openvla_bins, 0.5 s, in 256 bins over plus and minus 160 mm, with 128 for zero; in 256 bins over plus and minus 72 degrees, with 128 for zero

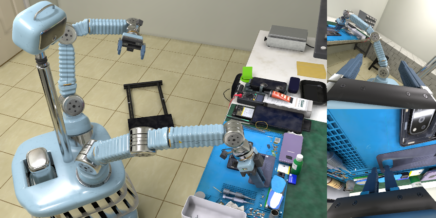R 343 257 1293, 50 78 38, 38 -59 72, 19. L -145 -249 1627, 3 69 -73, -96 -18 -20, 94. Camera 1040, -3 -78 -63

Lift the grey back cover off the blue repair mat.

129 130 130 128 128 127 39 128 128 128 128 128 128 255
